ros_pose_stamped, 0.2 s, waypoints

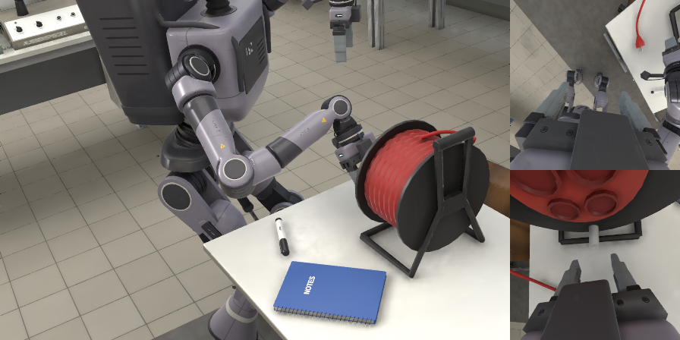R 516 -309 835, 48 -28 -83, -61 -79 -8, 58. L 403 -28 1072, 0 0 -100, 0 -100 0, 94. Camera 696 -1616 1681, -30 81 -51, 95 28 -12
right_pose: {position: {x: 0.5157, y: -0.3094, z: 0.8346}, orientation: {x: 0.902, y: -0.321, z: 0.284, w: 0.057}}
right_gripper: {position: 0.0580}
left_pose: {position: {x: 0.4028, y: -0.0277, z: 1.0720}, orientation: {x: 1.000, y: 0.000, z: 0.000, w: 0.000}}
left_gripper: {position: 0.0940}

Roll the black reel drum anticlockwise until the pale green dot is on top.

right_pose: {position: {x: 0.5192, y: -0.3088, z: 0.8336}, orientation: {x: 0.901, y: -0.322, z: 0.286, w: 0.055}}
left_pose: {position: {x: 0.4026, y: -0.0278, z: 1.0720}, orientation: {x: 1.000, y: 0.000, z: 0.000, w: 0.000}}
